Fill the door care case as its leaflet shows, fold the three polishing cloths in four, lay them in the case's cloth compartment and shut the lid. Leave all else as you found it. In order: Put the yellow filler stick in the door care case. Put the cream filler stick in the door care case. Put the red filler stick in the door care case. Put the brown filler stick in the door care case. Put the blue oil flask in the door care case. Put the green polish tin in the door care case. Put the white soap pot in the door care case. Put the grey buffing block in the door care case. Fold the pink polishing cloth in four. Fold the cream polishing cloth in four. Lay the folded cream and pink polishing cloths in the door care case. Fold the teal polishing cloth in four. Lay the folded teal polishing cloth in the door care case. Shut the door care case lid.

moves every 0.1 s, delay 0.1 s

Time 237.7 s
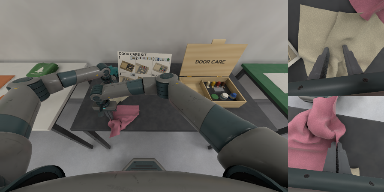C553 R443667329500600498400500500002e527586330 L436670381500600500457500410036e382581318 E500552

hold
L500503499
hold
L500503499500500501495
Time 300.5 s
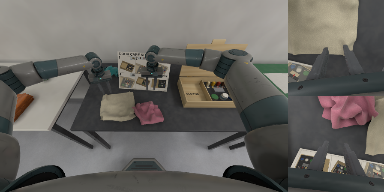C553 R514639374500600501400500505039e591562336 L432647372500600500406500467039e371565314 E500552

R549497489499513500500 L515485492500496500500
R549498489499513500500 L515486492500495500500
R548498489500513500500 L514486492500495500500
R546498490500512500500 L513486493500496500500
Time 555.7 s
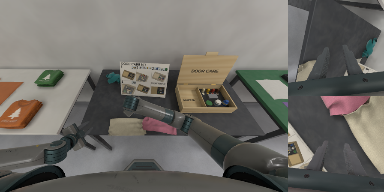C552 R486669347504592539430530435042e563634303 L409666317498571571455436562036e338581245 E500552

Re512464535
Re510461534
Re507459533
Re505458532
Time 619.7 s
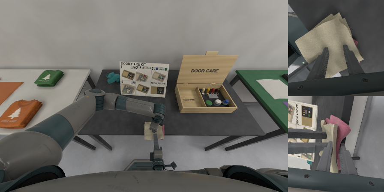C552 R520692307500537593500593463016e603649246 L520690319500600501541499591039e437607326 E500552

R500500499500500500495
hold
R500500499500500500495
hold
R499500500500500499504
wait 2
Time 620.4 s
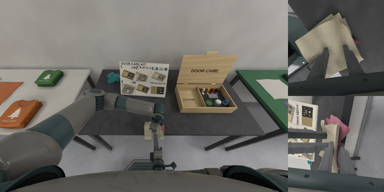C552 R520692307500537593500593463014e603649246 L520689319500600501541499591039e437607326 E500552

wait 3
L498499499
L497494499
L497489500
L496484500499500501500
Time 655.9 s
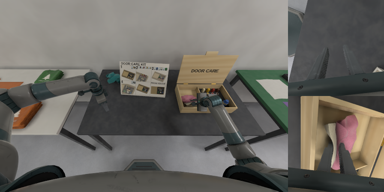C553 R602681374500583556500444583016e619638253 L432661347500600499450501587039e362581301 E500552

R500496502500500500500
R500494499
R500491496500500500503
R500488493
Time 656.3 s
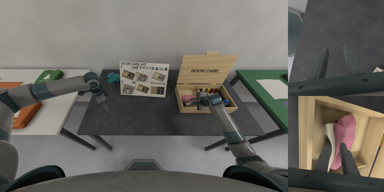C553 R602680374500583556500444583024e620638254 L432661347500600499450501587039e362581301 E500552

R500486491
R500486490
R500485489
R500485488
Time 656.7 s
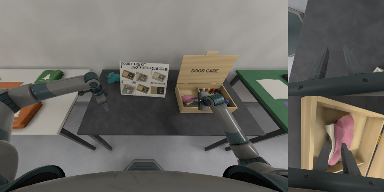C553 R602676372500583556500444583027e622637253 L432661347500600499450501587039e362581301 E500552

R500483488500500500503
R500483487
R500481486
R500477483
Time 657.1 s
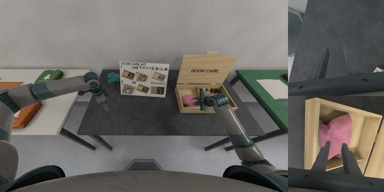C553 R602671368500583556500444583030e624636251 L432661347500600499450501587039e362581301 E500552

R500473480
R500469479e514490494
R500468478e515488494
R500471480
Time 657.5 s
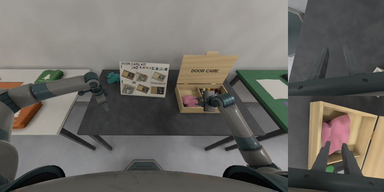C553 R602662362500583556500444583030e627634248 L432661347500600499450501587039e362581301 E500552

R500477484
R500485490
hold
hold
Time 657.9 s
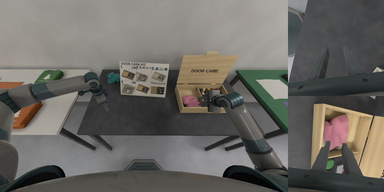C553 R602654357500583556500444583030e631631246 L432661347500600499450501587039e362581302 E500552

hold
hold
B506502500
B517506500
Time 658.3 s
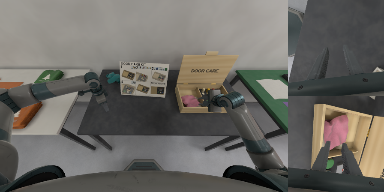C552 R602654356500583556500444583030e631630246 L432661347500600499450501587039e362581302 E500552

R499500501 B528509500
B538512501
B545515501
B550517500
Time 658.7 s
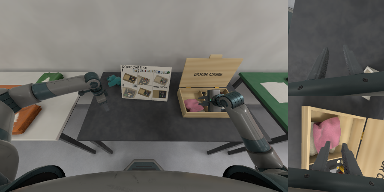C552 R602654357500583556500444583030e632631244 L431661348499600499450501587039e363581300 E500552

B551518500
B550517501
B546515501
B539513500
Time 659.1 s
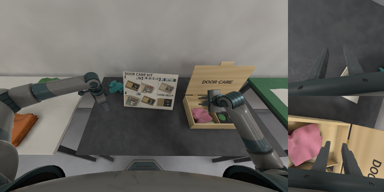C553 R602654356500583556500444583030e632630242 L432662347500600499450501587039e363581299 E500552

B530510500
B519506500
hold
hold
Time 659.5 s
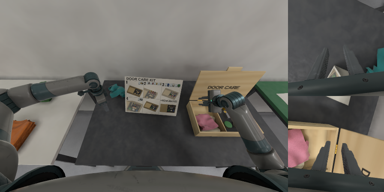C553 R602654355500583556500444583030e632630243 L432662346500600498450501587039e362580299 E500552

hold
hold
hold
hold
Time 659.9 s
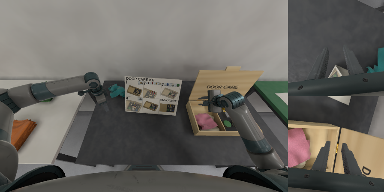C552 R602654357500583556500444583030e631630246 L432661347500600499450501587039e361581302 E500552

hold
hold
hold
hold
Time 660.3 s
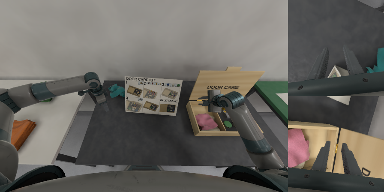C553 R602654356500583556500444583030e631630246 L432661347500600499450501587039e362581301 E500552

hold
hold
L499500503500502500500
L498500508500504500500
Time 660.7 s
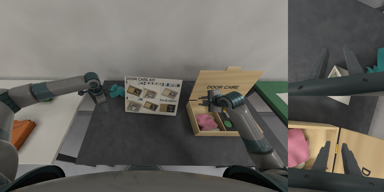C553 R602654356500583556500444583030e631630246 L432662347500600499451501587039e362581301 E500552

L495502520500510500500
L493504531501515500500
L491505541501519500500
L491506545501521500500
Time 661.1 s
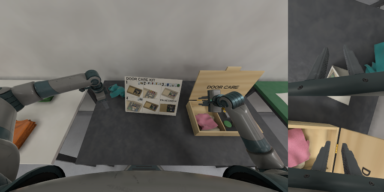C553 R602654356500583556500444583030e631630246 L430663355500600499462501592039e363581304 E500552

L490506546501522500500
L490506546501522500497
L490505546501522500497
L490505546501522500500
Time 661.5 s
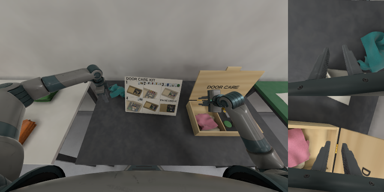C553 R602654356500583556500444583030e631630245 L427665370500600499486501599036e369580309 E500552

L491506545501521500500
L492508542502519500500e526500521
L496511537502515500500
L500514531502511500500
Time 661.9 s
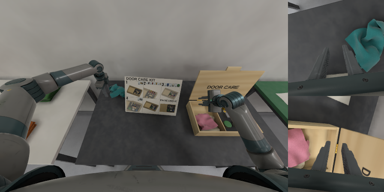C553 R602654356500583556500444583030e631630245 L424668386500600499511501599036e377581316 E500552

L503516525501508500500
L505516521501506500500
L504512515501504500500
L503508510
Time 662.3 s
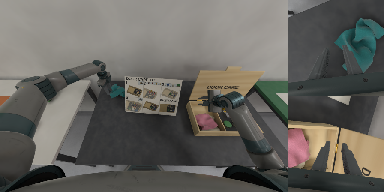C553 R602654356500583556500444583030e631630245 L425673395500600499520501598036e386583321 E500552

hold
hold
hold
L500500499
hold
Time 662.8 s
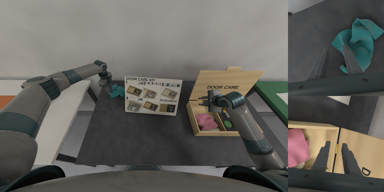C553 R602654356500583556500444583030e631630245 L425675397500600500521500598036e389584323 E500552

hold
L500502498500501500500
L500505498500502500496
L500511497
